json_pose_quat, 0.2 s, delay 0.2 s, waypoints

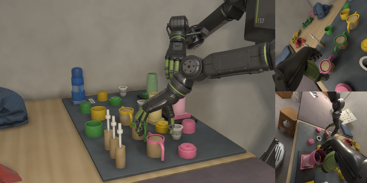R 370 -149 171, 1 0 -100, 50 87 1, 52, tips 14 13 124, 21 80 126, 4 80 125, -12 72 122, -27 75 109. L 575 95 88, 0 -1 -100, -87 50 0, 68, tips 15 -6 125, 21 -89 125, 4 -88 125, -12 -89 122, -28 -91 108. Base. Camera 939 912 470, -34 -90 -28, -94 35 -1
{"right": {"position": [0.370, -0.149, 0.171], "rotation": [0.005, 0.257, 0.966, 0.003], "gripper": 0.052, "thumb": [0.014, 0.013, 0.124], "index": [0.021, 0.080, 0.126], "middle": [0.004, 0.080, 0.125], "ring": [-0.012, 0.072, 0.122], "little": [-0.027, 0.075, 0.109]}, "left": {"position": [0.575, 0.095, 0.088], "rotation": [0.002, 0.502, -0.865, 0.003], "gripper": 0.068, "thumb": [0.015, -0.006, 0.125], "index": [0.021, -0.089, 0.125], "middle": [0.004, -0.088, 0.125], "ring": [-0.012, -0.089, 0.122], "little": [-0.028, -0.091, 0.108]}, "base": [0.000, 0.000, 0.000]}

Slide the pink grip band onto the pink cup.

{"right": {"position": [0.369, -0.149, 0.142], "rotation": [0.002, 0.258, 0.966, -0.004], "gripper": 0.038, "thumb": [0.016, 0.035, 0.121], "index": [0.020, 0.065, 0.124], "middle": [0.004, 0.071, 0.123]}, "left": {"position": [0.574, 0.095, 0.088], "rotation": [0.004, 0.505, -0.863, 0.005], "thumb": [0.015, -0.005, 0.125], "index": [0.021, -0.088, 0.125], "ring": [-0.012, -0.090, 0.122], "little": [-0.028, -0.091, 0.109]}}
